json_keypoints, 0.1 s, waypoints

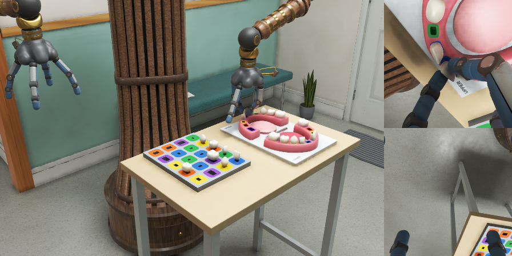R 556 -377 232, 0 0 -100, 0 100 0, 195, tips 0 -110 179, 109 0 179, 0 109 179, -109 0 179. L 454 349 72, 0 0 -100, 70 71 0, 7, tips 0 14 178, 115 0 177, 0 -13 178, -126 0 173. Base. Camera 1859 -44 689, -89 11 -43, 13 99 -2
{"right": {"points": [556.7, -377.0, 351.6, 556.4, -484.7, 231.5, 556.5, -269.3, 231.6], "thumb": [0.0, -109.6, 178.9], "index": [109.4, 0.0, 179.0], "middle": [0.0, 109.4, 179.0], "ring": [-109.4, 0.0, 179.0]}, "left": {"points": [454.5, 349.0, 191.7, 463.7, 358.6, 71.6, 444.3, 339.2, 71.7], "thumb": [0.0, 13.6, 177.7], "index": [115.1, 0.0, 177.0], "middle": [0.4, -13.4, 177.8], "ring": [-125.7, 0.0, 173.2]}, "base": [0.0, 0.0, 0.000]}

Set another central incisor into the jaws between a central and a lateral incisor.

{"right": {"points": [556.7, -377.2, 351.5, 556.5, -484.9, 231.5, 556.6, -269.5, 231.5]}, "left": {"points": [453.9, 347.2, 179.2, 460.6, 354.1, 59.1, 446.4, 340.1, 59.2], "thumb": [0.0, 4.7, 172.7], "index": [115.2, 0.0, 176.9], "middle": [0.3, -0.9, 170.8], "ring": [-129.0, 0.0, 170.9]}, "base": [-0.1, -0.2, -0.001]}
